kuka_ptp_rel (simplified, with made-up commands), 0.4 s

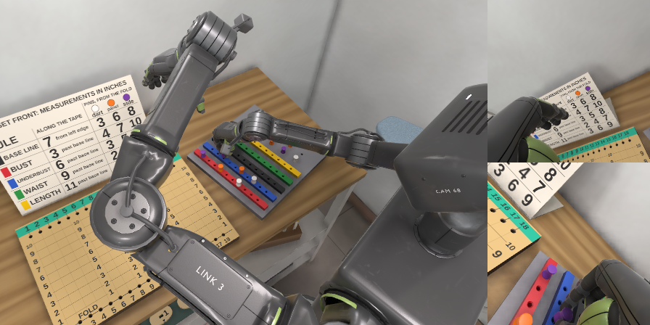R joints 36 24 -42 86 17 -71 39, 577 -163 57, 0 0 -100, 100 -2 0, 1, tips 15 34 124, 17 57 126, 6 45 63, -10 43 56, -22 42 51. L joints 106 14 -79 82 -111 93 -115, 555 3 430, 0 0 -100, -100 0 0, 96, tips 15 12 123, 21 -106 124, 4 -106 125, -13 -107 122, -28 -104 102. Torso joints 468. Base. Camera 98 374 988, 35 -48 -81, -74 -67 7

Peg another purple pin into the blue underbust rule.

R: PTP_REL {A1 -0.76, A2 -0.69, A3 -0.36, A4 -2.29, A5 -0.91, A6 2.44, A7 0.03}
R: GRIP(0.0)
L: PTP_REL {A1 -0.03, A2 -0.06, A3 -0.02, A4 -0.17, A5 -0.01, A6 -0.06, A7 -0.10}
